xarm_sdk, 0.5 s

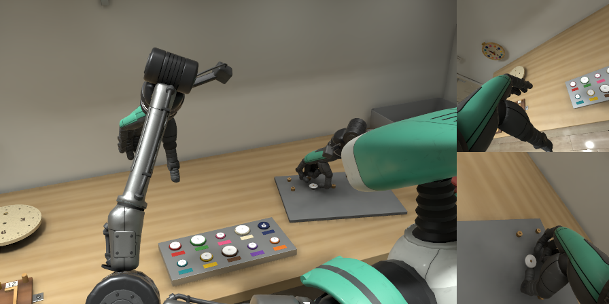R 643 -279 859, 1 1 -100, 97 24 1, 19, tips 17 23 106, 17 71 108, 6 43 74, -10 40 66, -21 39 59. L 467 285 1185, 0 0 -100, -100 0 0, 96, tips 15 12 123, 21 -106 124, 4 -106 125, -13 -107 122, -28 -104 102. Base. Camera -242 613 1578, 75 -50 -44, -57 -82 -3
right.set_servo_cartesian([643.0, -278.6, 859.2, 179.5, -0.5, 103.7])
right.set_gripper_position(169)
right.move_thumb(17.2, 23.0, 106.2)
right.move_index(16.8, 70.8, 108.2)
right.move_middle(6.3, 43.4, 74.1)
right.move_ring(-10.0, 40.2, 66.1)
right.move_little(-21.3, 39.3, 59.4)
left.set_servo_cartesian([467.3, 284.5, 1185.1, -179.9, 0.0, -90.0])
left.set_gripper_position(850)
left.move_thumb(15.0, 12.0, 123.1)
left.move_index(21.1, -105.7, 124.2)
left.move_middle(4.0, -106.2, 125.3)
left.move_ring(-12.5, -106.9, 121.5)
left.move_little(-28.1, -104.4, 102.2)
base.move(0.0, 0.0, 0.0)

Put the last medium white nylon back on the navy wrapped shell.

right.set_servo_cartesian([643.4, -278.5, 852.4, 179.5, -0.5, 103.7])
right.set_gripper_position(160)
right.move_thumb(17.3, 24.5, 106.2)
right.move_index(17.3, 69.3, 107.7)
right.move_middle(6.3, 43.5, 74.6)
right.move_ring(-10.4, 40.6, 66.1)
right.move_little(-21.1, 39.3, 59.4)
